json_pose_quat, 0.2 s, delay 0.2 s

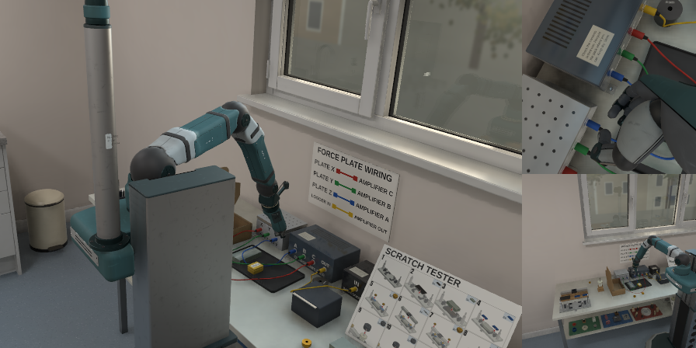R 270 -617 113, 66 -40 -64, -71 -2 -71, 11, tips 17 28 106, 18 65 108, 6 44 74. Base. Camera -1077 571 1012, 72 -59 -36, -62 -79 6
{"arm": {"position": [0.270, -0.617, 0.113], "rotation": [0.133, -0.591, 0.688, -0.401], "gripper": 0.011, "thumb": [0.017, 0.028, 0.106], "index": [0.018, 0.065, 0.108], "middle": [0.006, 0.044, 0.074]}, "base": [0.000, 0.000, 0.000]}

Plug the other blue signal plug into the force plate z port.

{"arm": {"position": [0.235, -0.583, 0.181], "rotation": [0.101, -0.687, 0.588, -0.415], "gripper": 0.012}}
